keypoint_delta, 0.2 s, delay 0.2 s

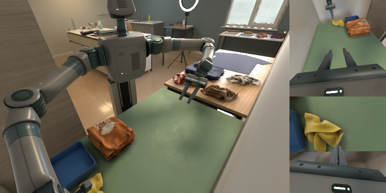R -255 628 119, -3 100 4, 58 5 -81, 3. L 226 487 653, -57 57 -59, -71 1 70, 44. Base. Camera 699, -2 57 82, 100 4 0

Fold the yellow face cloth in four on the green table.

R509432523506502492502501500 L500500500 B500500500
